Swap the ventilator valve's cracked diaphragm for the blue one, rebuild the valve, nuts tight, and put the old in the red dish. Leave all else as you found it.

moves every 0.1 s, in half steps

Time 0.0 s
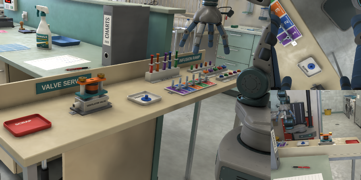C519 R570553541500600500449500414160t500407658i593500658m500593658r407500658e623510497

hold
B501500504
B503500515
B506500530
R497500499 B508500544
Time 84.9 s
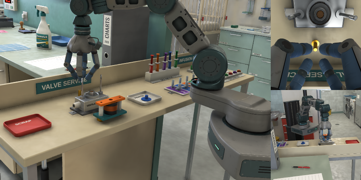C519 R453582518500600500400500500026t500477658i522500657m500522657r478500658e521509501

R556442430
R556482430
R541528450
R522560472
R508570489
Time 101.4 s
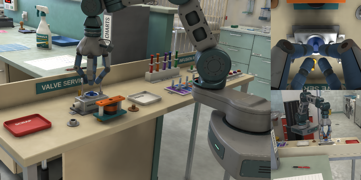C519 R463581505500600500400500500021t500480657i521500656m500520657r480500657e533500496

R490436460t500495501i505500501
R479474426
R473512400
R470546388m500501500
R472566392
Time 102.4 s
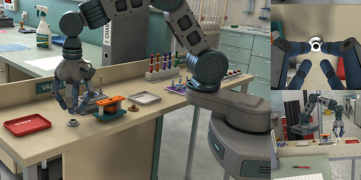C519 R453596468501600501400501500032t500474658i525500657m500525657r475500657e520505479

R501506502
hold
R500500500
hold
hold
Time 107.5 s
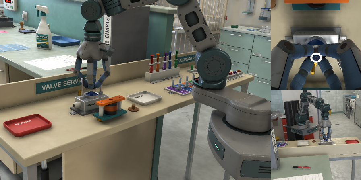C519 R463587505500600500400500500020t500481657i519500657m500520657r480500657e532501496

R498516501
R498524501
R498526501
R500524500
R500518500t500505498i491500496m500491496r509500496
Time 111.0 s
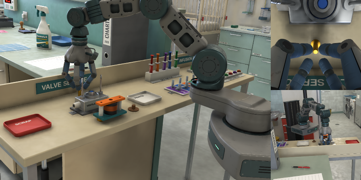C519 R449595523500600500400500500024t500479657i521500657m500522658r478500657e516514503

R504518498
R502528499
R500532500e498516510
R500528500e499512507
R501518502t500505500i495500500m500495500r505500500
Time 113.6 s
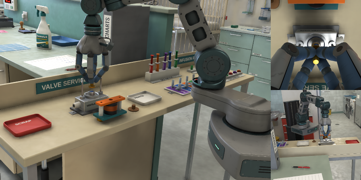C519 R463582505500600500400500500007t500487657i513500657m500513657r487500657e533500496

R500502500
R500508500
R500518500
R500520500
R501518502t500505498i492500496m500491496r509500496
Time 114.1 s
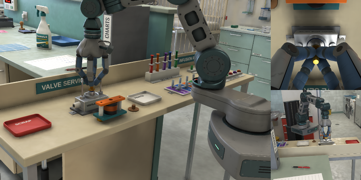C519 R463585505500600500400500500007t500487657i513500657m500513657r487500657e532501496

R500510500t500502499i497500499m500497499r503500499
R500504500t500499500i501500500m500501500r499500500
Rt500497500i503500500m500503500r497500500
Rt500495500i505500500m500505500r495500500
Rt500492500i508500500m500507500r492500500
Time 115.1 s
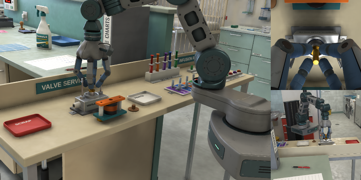C519 R463586505500600500400500500024t500478657i522500657m500521658r479500657e532501496

R502474499t500494500i506500500m500506500r493500500
R506460495t500482500i518500500m500518500r482500500
R510454489t500471500i529500500m500529500r471500500
R520460477t500469500i532500500m500533500r468500500
R531474468
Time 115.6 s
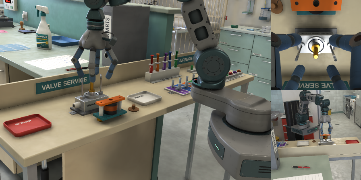C519 R467576502500600500400500500085t500447658i551500658m500551658r449500658e536498494

R543490456i513500500
R551506449e548486493
R552520447
R550530452
R539534460r499500500
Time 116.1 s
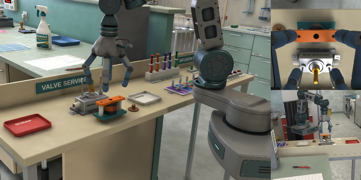C519 R480581489500600501400500500099t500441657i559500658m500559658r441500658e548494492

R527534472
R516532486
R506528495
R502516499
hold
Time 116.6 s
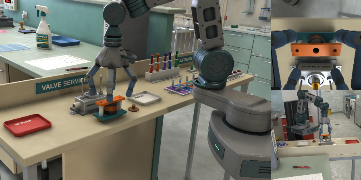C519 R482587486500600500400500500099t500441657i559500658m500559658r441500658e549494491

hold
R498512501
R497528499
R499546498
R502558499
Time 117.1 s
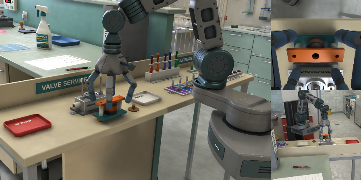C519 R482594485500600500400500500099t500441657i559500658m500559658r441500658e546495491

R500560500
R500554500
R500540500
R500522500t500506500i494500500m500494500r506500500
R500510500t500512500i488500500m500488500r512500500
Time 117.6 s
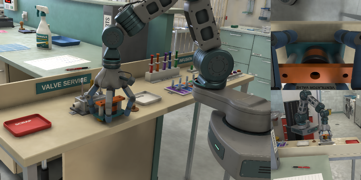C519 R482605485500600500400500500094t500444657i557500658m500557658r443500658e540497490

Rt500512500r512500500
R500502500t500511500i489500500m500488500r512500500
R500502500t500505499i491500498m500491498r509500498
Rt500514496i477500493m500477493r524500493
Rt500523492i463500486m500463486r537500486
Rt500524492i463500486m500463486r537500486
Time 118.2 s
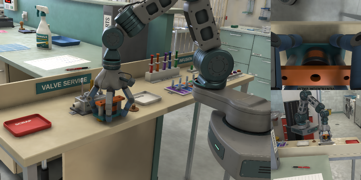C519 R482606485500600500400500500075t500453657i547500657m500547657r452500657e540497490

hold
Rt500522493
hold
R500496500
R500484500
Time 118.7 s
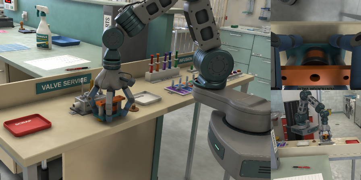C519 R482605485500600500400500500074t500454656i547500657m500547657r453500657e540497490

R499466503
R495442504
R489422510
R482410517
R471410529
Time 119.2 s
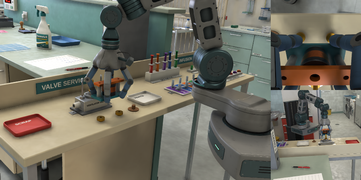C519 R479587489500600500400500500074t500454656i547500657m500547657r453500657e546495491

R461418540
R450430548
R444444555
R444464555
R453486546
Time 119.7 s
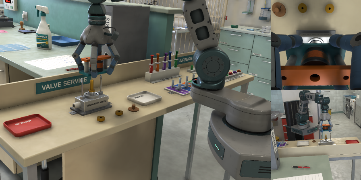C519 R466572502501600500400501500074t500454656i547500657m500547657r453500657e538497494

R469504532
R485514516
R495516504
hold
hold
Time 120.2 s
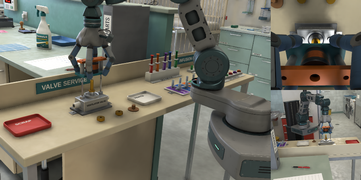C519 R463575505500600500400500500074t500454656i547500657m500547657r453500657e533499495

hold
R501506497
R501516497500502500500
R501522497e500506509
R502524499e500506509
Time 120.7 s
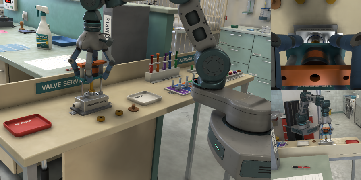C519 R463579505501600500400501501074t500454656i547500657m500547657r453500657e533500496

R500522500
R499518498
R500510500
hold
hold
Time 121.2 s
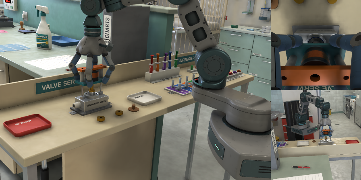C519 R463583505500600500400500501074t500454656i547500657m500547657r453500657e533501496

hold
hold
hold
R500506500
R500516500
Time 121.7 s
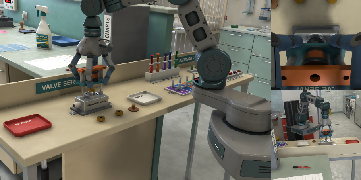C519 R463584505500600500400500501074t500454656i547500657m500547657r453500657e532501496

R499530498
R499540498
R500538500
R500530500
R502522499m499464487
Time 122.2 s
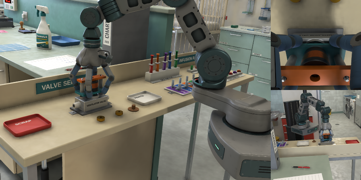C519 R463594505500600500400500501074t500454656i547500657m500547657r453500657e530503497

R500516500t500517495i473500491m499473491r528500491
R500508500t500506499i491500498m500490498r510500498
Rt500499500i501500500m500501500r499500500
Rt500497500i503500500m500503500r497500500
Rt500496500i504500500m500505500r495500500
Rt500488500i512500500m500511500r489500500
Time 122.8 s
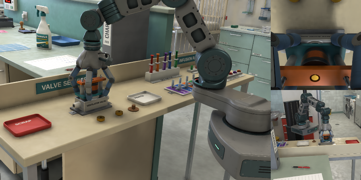C519 R463595505500600500400500501083t500449656i551500657m500552657r448500657e529503497

Rt500487501i513500500m500512500r488500500
Rt500492501i509500500m500508500r492500500
Rt500499500i502500500m500502500r498500500
Rt500502500
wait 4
R500484500
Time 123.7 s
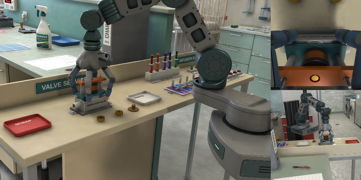C519 R463595505500600500400500501100t500441657i560500657m500560657r440500657e529503497

R500464500
R500432500500498500500
R504408498500492500500t500506500i494500500m500494500r506500500
R514400493500476500500t500512500i488500500m500488500r512500500
R527408487500456500500t500512500i488500500m500488500r512500500
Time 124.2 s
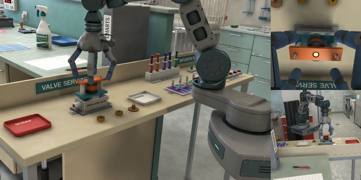C519 R464576504500600500400500493090t500446657i555500657m500555657r444500657e535499495

R542440481500432500500t500512500i488500500m500488500r512500500
R553478477499412498500t500512500i488500500m500488500r512500500
R559518475499400498500t500512500i488500500m500488500r512500500
R561544474500396500500t500512500i488500500m500488500r512500500
R562568473500396500500t500505500i489500500m500489500r511500500
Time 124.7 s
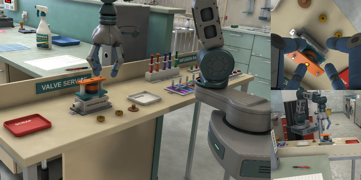C519 R478573498500600500436500423053t500465657i538500657m500538657r462500657e549494495

R561584474500400500500t500505500i495500500m500495500r505500500
R550590479500416500500i496500500m500496500r505500500
R537582485500436500500t500503499i497500499m500497499r503500499
R523564492500464500500t500501500i498500500m500498500r502500500e494510505
R509544496500486500500t500503499i495500498m500495498r504500498
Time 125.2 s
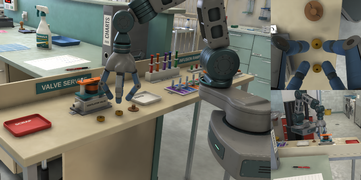C519 R490595493500600500499500400041t500470657i530500657m500530657r470500657e553495496

R502520499t500499500i501500500m500501500r499500500
Rt500502500i496500499m500495499r505500499
R500500500t500499501i502500501m500501501r499500501
Ri501500501m500501501
R500502500
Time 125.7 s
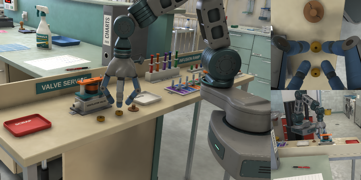C519 R490597493500600500500500400038t500471657i529500657m500528657r471500657e552495496

R500510500t500499500
R500522500
R500536500
R500542500
R500534500
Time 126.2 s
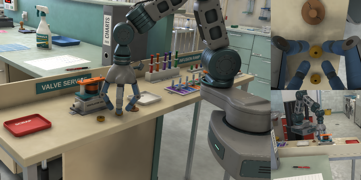C519 R490604493500600500500500400040t500470657i530500657m500529657r470500657e548497496

R500520500t500506500i494500500m500494500r505500500
R500510500t500512500i488500500m500489500r511500500
R500504500t500507500i494500500m500494500r506500500
Rt500504498i493500497m500493497r507500497
Rt500508496i486500494m500486494r514500494
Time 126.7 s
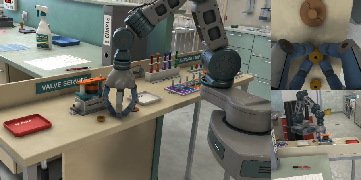C519 R490608493500600500500500400025t500479658i522500657m500522658r478500657e547498496

Rt500513493i479500489m500479489r521500489
Rt500513494
R500498500r519500491
R500484500
R496462502500496500500
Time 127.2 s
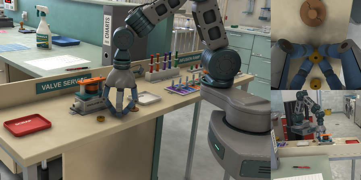C519 R490606493499600500500500400020t500480656i520500656m500520656r480500656e548497496

R489432510500482500500t500511495
R479408521501464497500
R464394537501440497500
R451394547500420500500
R445404557500406500500
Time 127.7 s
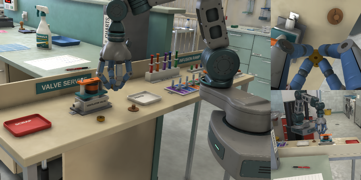C519 R483582500500600500541500409020t500480656i520500656m500520656r480500656e552495498

R442420560500400500500
R448450553500410500500
R458480542502428499500
R474508525502456499500
R489522510500480500500
